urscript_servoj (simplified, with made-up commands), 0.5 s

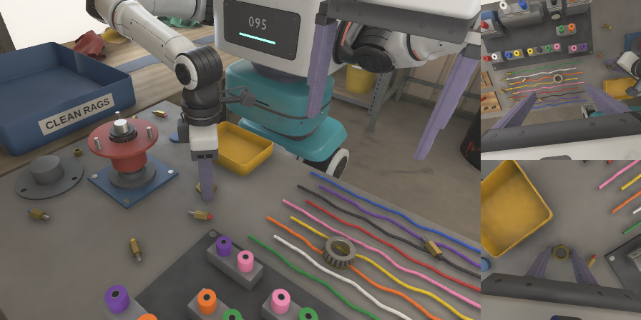R joints 102 1 -102 89 -77 79 -51, 394 67 863, 0 0 -100, 68 73 0, 51. L joints 143 60 -110 97 120 -113 39, 380 340 1118, 0 0 -100, 0 -100 0, 128. Torso joints 290. Base. Camera 740 432 1326, -62 -49 -62, -63 77 2
right: servoj([1.7831, 0.0117, -1.7786, 1.5539, -1.3478, 1.3754, -0.8924])
right: rq_move(154)
left: servoj([2.5022, 1.0391, -1.9149, 1.6990, 2.0962, -1.9754, 0.6892])
left: rq_move(0)
set_torso([0.290])
set_base([0.000, 0.000, 0.0000])

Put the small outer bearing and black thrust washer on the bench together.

right: servoj([1.8066, 0.0167, -1.7546, 1.5531, -1.3257, 1.4010, -0.8966])
right: rq_move(153)
set_base([0.000, 0.000, -0.0002])
